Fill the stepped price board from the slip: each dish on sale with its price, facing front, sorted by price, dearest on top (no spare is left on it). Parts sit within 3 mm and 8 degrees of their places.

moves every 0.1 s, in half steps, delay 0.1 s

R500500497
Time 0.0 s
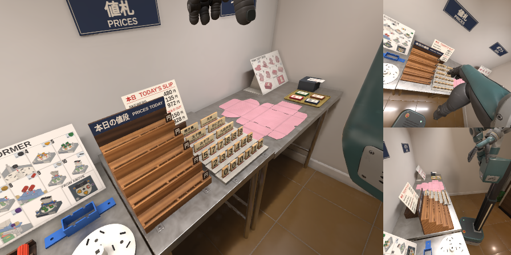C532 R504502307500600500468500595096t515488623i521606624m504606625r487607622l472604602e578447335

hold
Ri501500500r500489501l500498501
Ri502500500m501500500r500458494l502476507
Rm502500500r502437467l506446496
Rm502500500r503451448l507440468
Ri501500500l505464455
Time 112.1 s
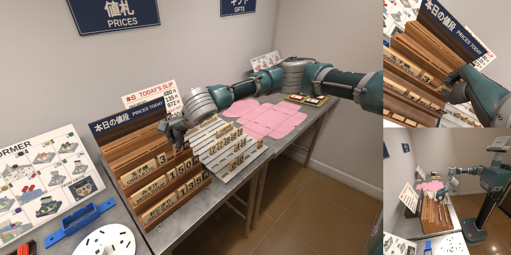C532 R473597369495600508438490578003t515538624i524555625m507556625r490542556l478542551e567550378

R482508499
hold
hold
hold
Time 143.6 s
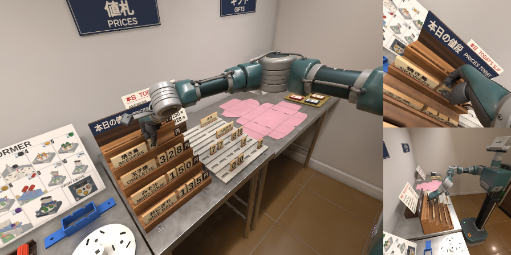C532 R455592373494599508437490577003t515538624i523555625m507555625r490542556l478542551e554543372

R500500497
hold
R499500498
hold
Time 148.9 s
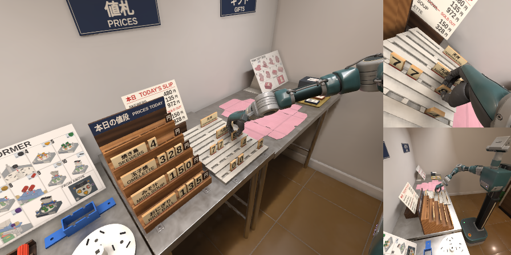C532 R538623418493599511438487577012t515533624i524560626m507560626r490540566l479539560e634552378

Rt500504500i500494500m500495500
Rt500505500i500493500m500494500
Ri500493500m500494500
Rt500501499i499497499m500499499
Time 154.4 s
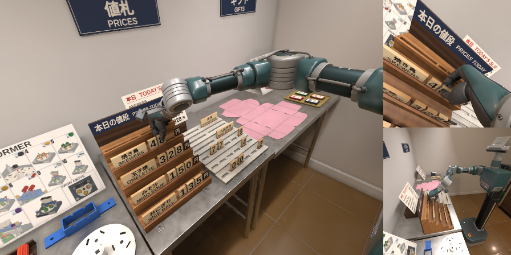C532 R462592379494599508436490576003t515537624i524555626m507555625r490543556l478542551e562543376

hold
Rt501513495i499493497m499493496
Rt501505499i500497499m499497499
Rt500499500i500501500m500501500
Rt500499500
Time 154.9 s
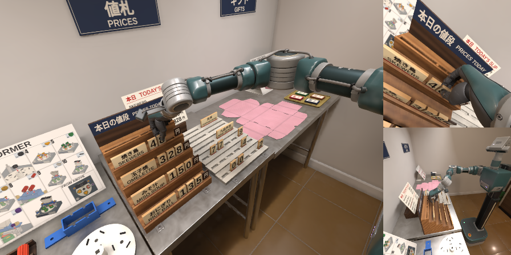C532 R462592379494599508436490576004t515536624i524555626m507555625r490543556l478542551e562543376

Rt500499500i499502500m500502500
Rt500498500i499502500m500502500
Rt500496500i500504500m500504500
Rt500497500i500504500m500504500r500500501l500500501
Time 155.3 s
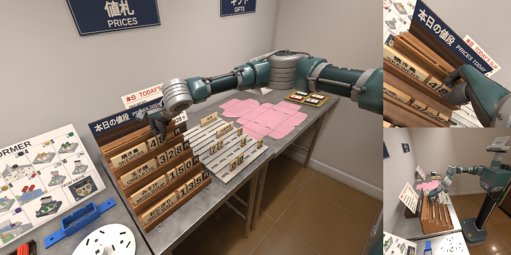C532 R462592379494599508436490576010t515533624i523558626m507559626r490543556l478542551e562543376

R500498497t500499500r500498504l501498503
Rr500499503l501498505
R500496497
R500484497r500500502l500499502
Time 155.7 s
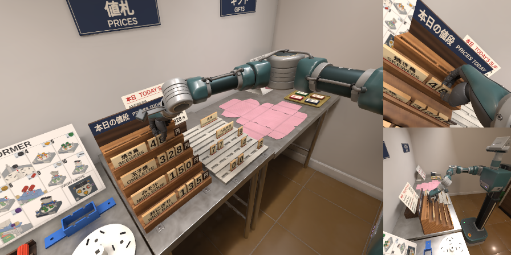C532 R462592379494599508436490576014t515532624i523561626m507561625r490542559l478540555e562543376

R500470497l500500501
R506464501r500500502l500500502
R515464506t500499500i500502500m500502500r500500502l501499502
R533472506t500496500i500504500m500504500r500500502l501499503
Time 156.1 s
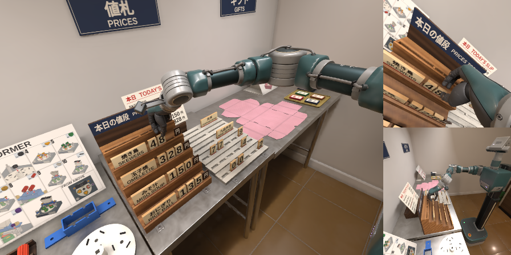C532 R463585380494599508436490576015t515532624i523562626m507562626r490541562l478540557e564540377

R552484501r500500502
R570504497501502502500r500500502e557498523
R579518496r500500502
R586534492
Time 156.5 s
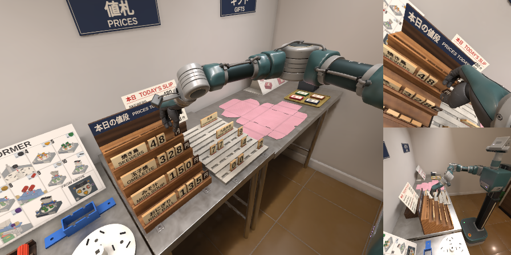C532 R477585380493599509437488577022t515528624i523565626m507565626r490541564l479539559e576539382

R589546490r500499501
R591558488502502499500r500499501
R590562487e578526511
R588564485e580526507
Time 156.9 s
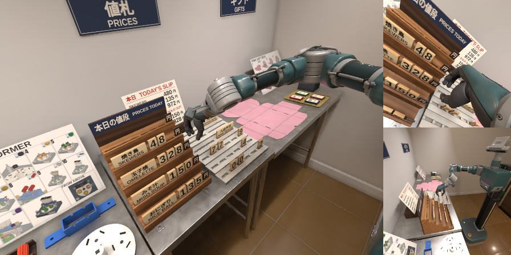C532 R497597378493599510437487577022t515528624i523565626m507565626r490540566l479539559e593545385

R588564485e578530501
R585566488500502500500e577532497
R582564487e576530492
R574558487e569526490
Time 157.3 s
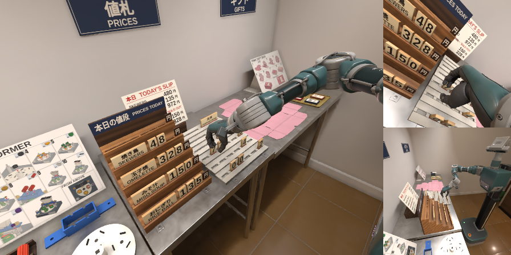C532 R516611376493599511438487577022t515528624i523565626m507565626r490540566l479539559e610552385

R565552488e560522488
R548540492e546512491
R532528495
R515514496
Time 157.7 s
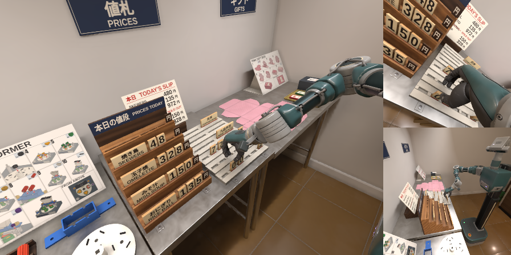C532 R527620374493599511438487577022t515528624i523565626m507565626r490540566l479539559e620555383

R505504496
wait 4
R500498500
hold
hold
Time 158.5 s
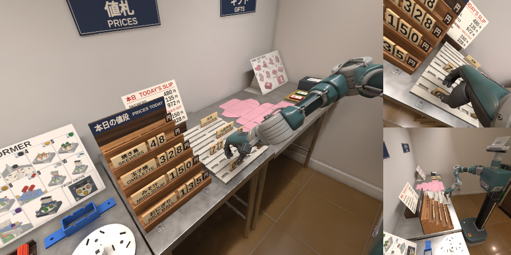C532 R528621375493599511438487577022t515528624i523565626m507565626r490540566l479539559e621555383

hold
R497512497
R496524495
R499526496
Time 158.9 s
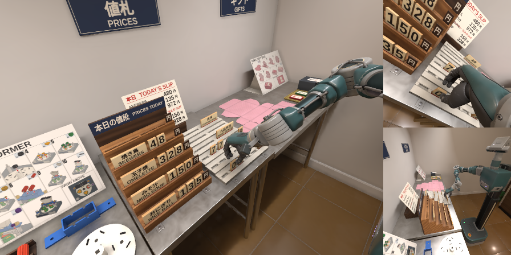C532 R528624375493599511438487577022t515528624i523565626m507565626r490540566l479539559e620557383

R499522496t500503500i500496500m499497500
R499512496501500502500i500497499m499498499
R500504497t500508498i500495498m500496498r500500499l500500499
R500500497t500501500i500499500m500499500r500500501l501500500
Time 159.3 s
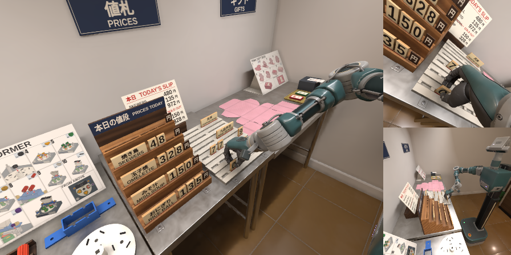C532 R528627374493599511438487577013t515534624i523561624m506562624r490540565l479539559e620559382

Rt500505499i500497500m500498500r500500499
Rt500498501i500500501m500500501r500500501l500500501
Rt500502500i500496500m500496500
Rt500502500i500496500
Rt500504500i500495500m500495500
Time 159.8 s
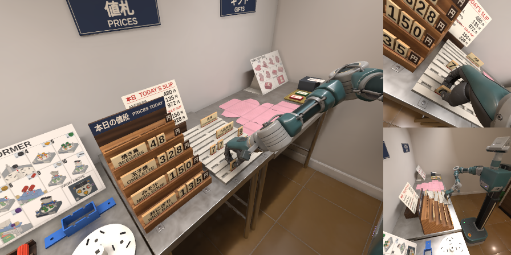C532 R528627374493599511438487577008t515535624i524557625m506559625r490540566l478539560e620559382

Ri500495500m500496500
Rt500498500i500499500m500495500
Rt500504499i499498499m500499499r500500499l500500499
Rt501511496i499496498m500498498r500500497l501500498
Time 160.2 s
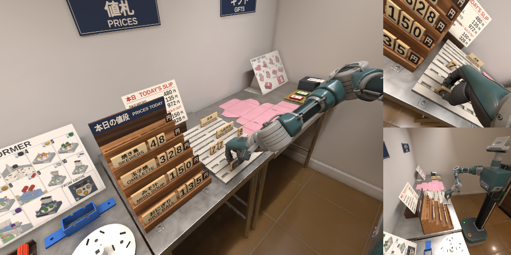C532 R527627374493599511438487577006t515534624i524555626m506555625r490540566l478539560e620559382

Rt502518494i499493497m500496497l501500497
Ri499492497m499494497r500500497
R500496497m499493497r500500497l501500497
R497478497r500500497
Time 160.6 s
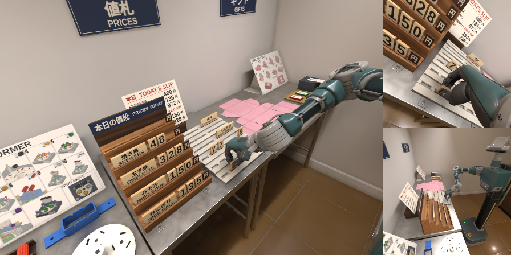C532 R528627374493599511438487577003t515537624i524555625m506556625r490540562l479539556e620559382

R493456498r500500497l501501498
R476438499r500500497l500500498
R455426498e462464513
R436422498i498491497r500501497l500500498e439460513
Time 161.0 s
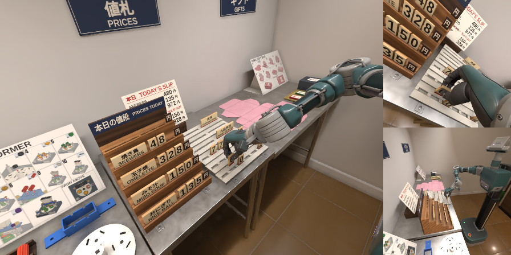C532 R523614374492599511438487577003t515537624i524555625m506556625r490540559l479539554e616553384

R426422498499500498500e429460511
R419424499
R416426498r500501499l500501499
R412430499
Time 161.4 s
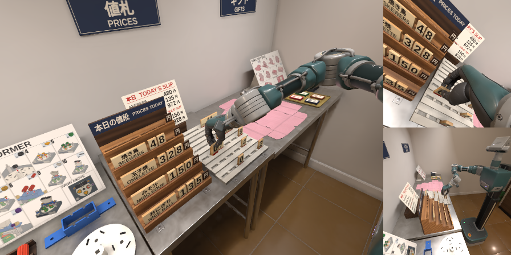C532 R505598375493599510438488578003t515537624i525555626m506556625r490541557l479540552e599545386

R410436500499500498500
R409446505i497491496r499501499l500501499
R408454507e423474485
R413468514e432478483
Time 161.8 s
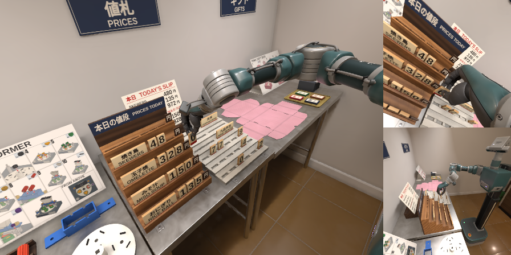C532 R485586376494599509438490578003t515537624i524555625m506556625r490542556l478541551e581540384

R423482519
R439500526
R454512529
R469520525
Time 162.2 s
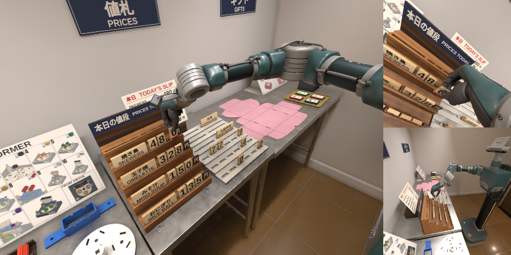C532 R472585382494599509438490578003t515537624i524555625m506556625r490542556l478541551e571539380

R481520518
R491514508
hold
hold
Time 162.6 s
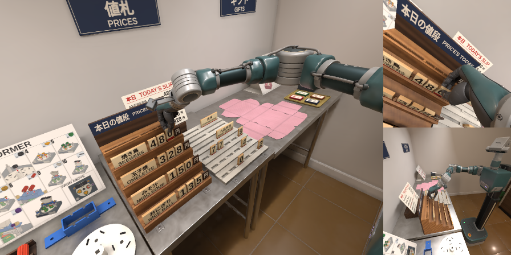C532 R469588385494599509438489578003t515537624i524555625m506556625r490542556l478541551e569541380

hold
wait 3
R502498496
hold
hold
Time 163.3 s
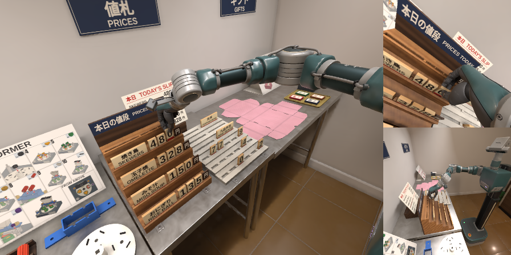C532 R469588384494599509438489578003t515537624i524555625m506556625r490542556l478541551e569541380

hold
R499500498497500500500
R497498503496502501500
R497500503
R499504498
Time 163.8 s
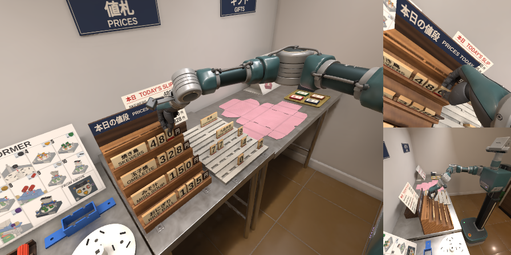C532 R469588385493600507439490578003t515537624i524555625m506556625r490542556l478541551e569542380

R500508497500500500500
R500510497
R500512500
R499508498
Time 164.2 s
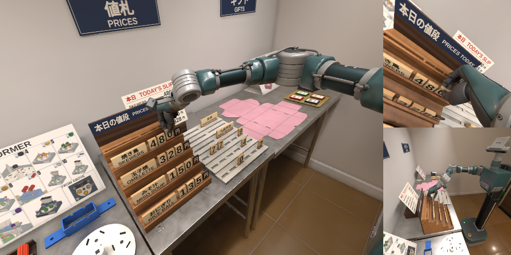C532 R469590385493600507439491579003t515537624i524555625m506556625r490542556l478541551e569543380

R500508497
R500508497
R500500497
hold
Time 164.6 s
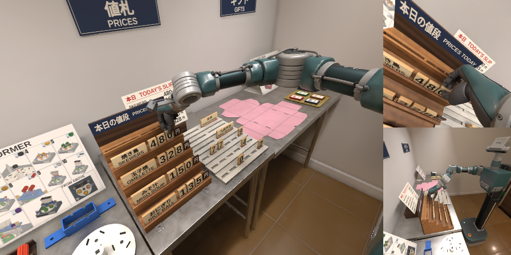C532 R468590385493600507439490578003t515537624i524555625m506556625r490542556l478541551e569543380

R500500500
hold
hold
hold
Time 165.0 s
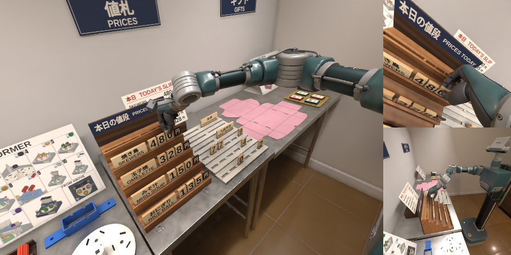C532 R468590385493600507439491579003t515537624i524555625m506556625r490542556l478541551e569543380

hold
R502500499
R503498497
R502500496
R500504497
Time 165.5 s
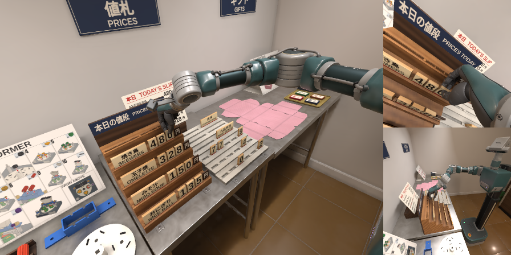C532 R469590385493600507439491579003t515537624i524555625m506556625r490542556l478541551e569543380

R500508497
R500510497
R502512499
R502514499
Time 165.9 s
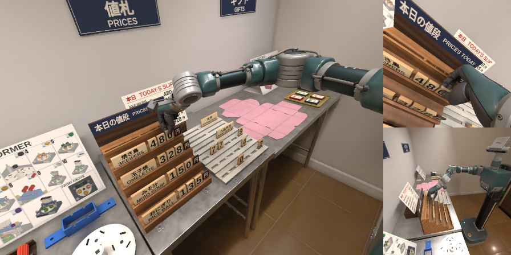C532 R469590385493600507439490578003t515538624i524555625m506556625r490542556l478541551e569544380

R499498498500500500500
hold
R499490496
hold
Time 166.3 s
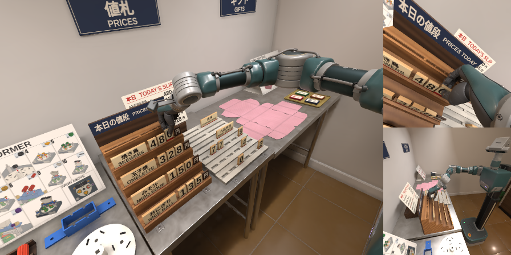C532 R469591385493600507439491579003t515537624i524555625m506556625r490542556l478541551e569544380

hold
hold
hold
R503498495
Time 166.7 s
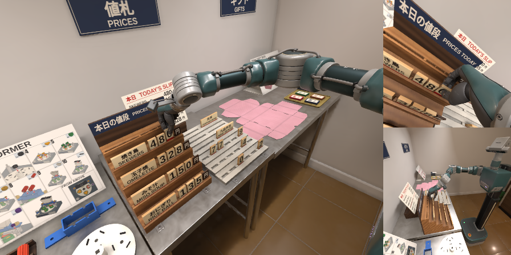C532 R469590385493600507439491578003t515537624i524555625m506556625r490542556l478541551e569544380

R505498493
R502500493
R501504494
R501508494
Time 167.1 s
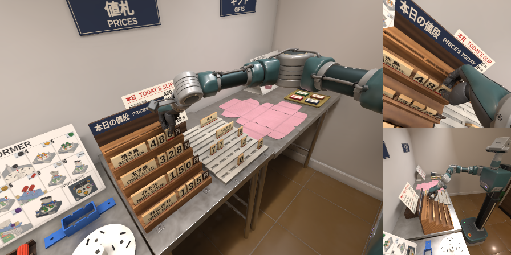C532 R469590385493600507439490578003t515537624i524555625m506556625r490542556l478541551e570544380

R500508497
R500506497
R500506497
hold
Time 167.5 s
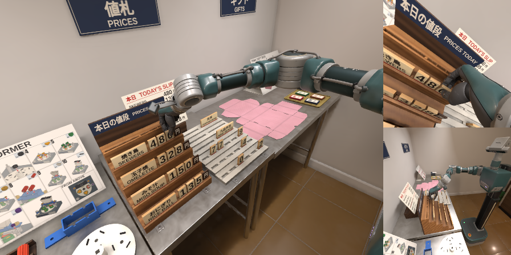C532 R469592384493600507439490578003t515537624i524555625m506556625r490542556l478541551e570545380

hold
Rt501512496i498492497m500495498r500501500
Rt500505499i499497499m500498499
Rt500499500i500501500m500501500r500499500
Rt500499500r500499500
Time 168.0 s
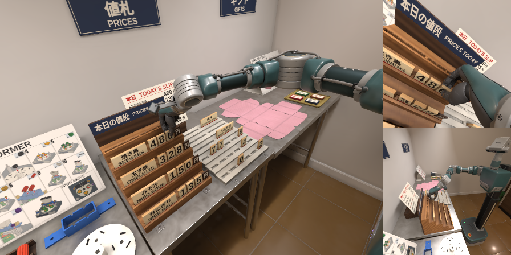C532 R469592384493600507439490578004t515536624i523555625m506556625r490543556l478541551e570545380

Rt500499500i500502500m500502500
Rt500498500i500502500m500502500
Ri500502500m500502500
Ri500503500m500502500r500500501l500499501
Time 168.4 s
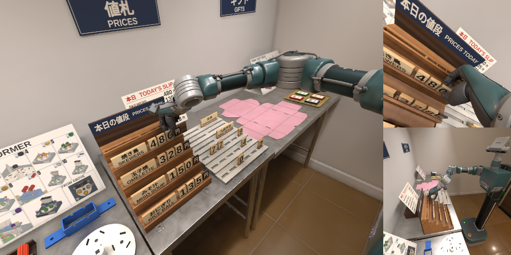C532 R469593385493600507439491578009t515534624i523558625m506558625r490542556l478541551e570545380

Ri500503500m500502500r500498503l500499503
R499482496t500499500r500499506l501499506
R499466496r500499504l501499505
R506460495
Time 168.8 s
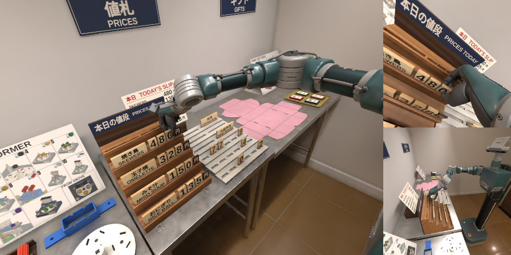C532 R469590384493600507439490578013t515533624i523561625m506561625r490540561l478540555e570543380

R515466496t500497500i500502500m500503500r500501504l500500502
R534478504t500495501i500504500m500505501
R554488513502500499500l500500502e552490517
R575500532t500498500m500502500r500500502e570496520
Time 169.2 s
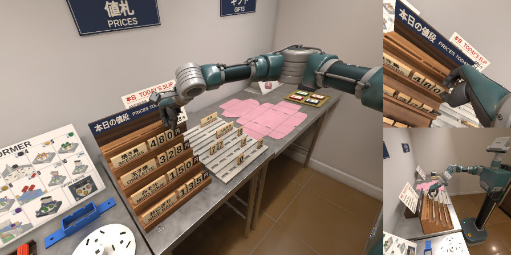C532 R475584385493600507439490578020t515529625i523564625m506564625r490541565l478540558e577541382

R583512546r500499501e589508521
R584528556l501500501e593518517
R579538560503498500500e590520510
R576546562e583520505
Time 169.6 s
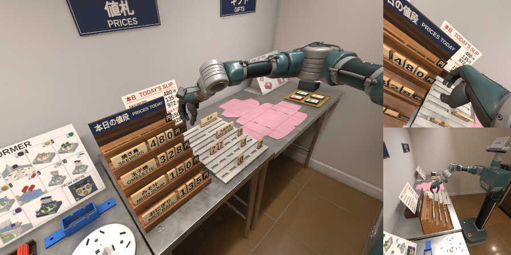C532 R493588396493599508439490578022t515528624i523565625m506565625r490540566l479539559e596543386

R575550561
R572550560502500499500
R570552561503500500500
R572554563e564516490
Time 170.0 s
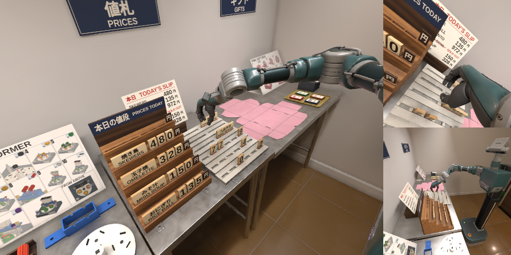C532 R511601412493599510438488578022t515528624i523565626m506565625r490540566l479539560e613548385

R570554561
R565550555
R557546549502500499500
R543532537
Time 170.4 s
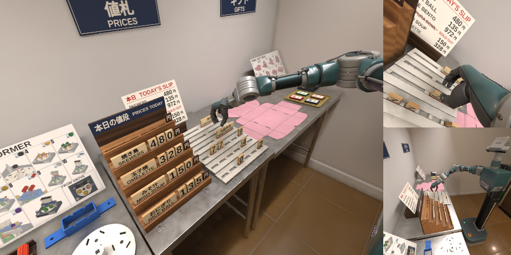C532 R524611423493599510438488578022t515528624i523565626m506565625r490540566l479539560e624551382

R527522524
R513510510
hold
hold
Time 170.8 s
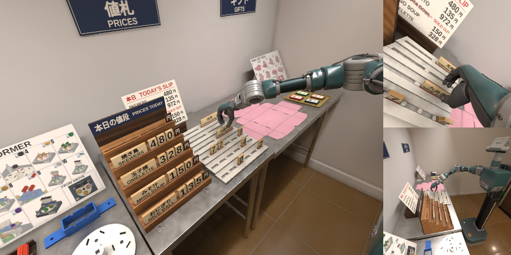C532 R529615428494599510438488577022t515528624i523565626m506565625r490540566l479539560e626552382

hold
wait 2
R497508497501500502500
R497518497
R500524497
